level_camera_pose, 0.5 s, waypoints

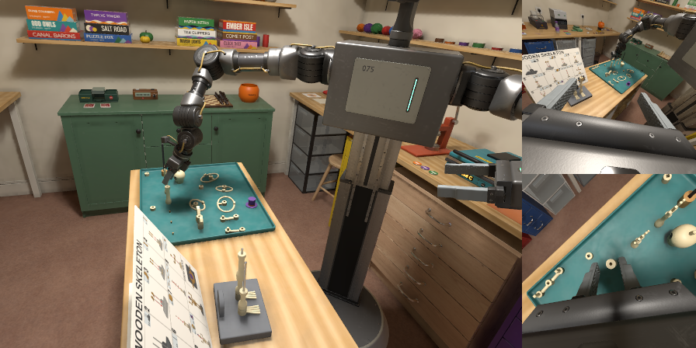R -319 605 1093, -46 89 8, 19 0 98, 35. L 384 259 539, -80 28 54, 56 0 83, 110. Base. Camera 726, 3 45 89, 100 -8 0
R420651523454589508519500598035 L596565385420528554556500583110 B500500500

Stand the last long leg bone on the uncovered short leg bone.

R420661524454588509520500598035
